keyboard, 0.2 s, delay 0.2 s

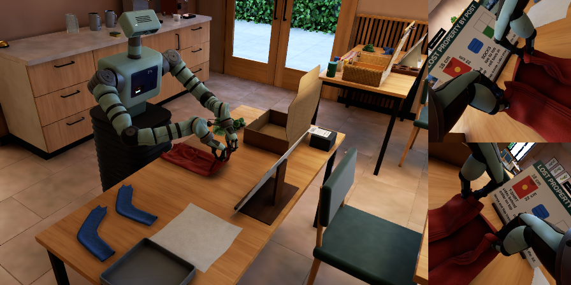R 45 872 1345, 4 100 -2, 98 -5 -22, 0, tips 12 32 104, 18 40 105, 4 40 104. L 105 873 1435, 4 100 -3, -56 5 83, 0, tips 12 -27 105, 18 -40 105, 3 -39 105. Base. Camera 968, 1 50 87, 100 -2 0

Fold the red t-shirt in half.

R> a15 r12 w10 k1 l1 L> a14 r12 w9 x1
